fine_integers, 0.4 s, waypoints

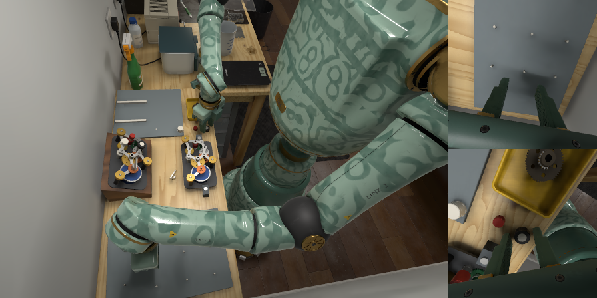R 301 -137 21, 1 1 -100, -80 -61 -2, 32. L 516 260 98, 0 0 -100, 8 100 0, 40. Base. Camera 449 394 731, -22 -50 -84, -97 23 12
30060,-13726,2139,-28001,13888,-133,3226,51640,25969,9834,1186,31351,45,4029,0,0,0

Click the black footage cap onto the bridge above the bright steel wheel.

30092,-13726,1702,-27994,13880,-148,3226,51640,25982,9831,1186,31350,44,4029,-4,2,0
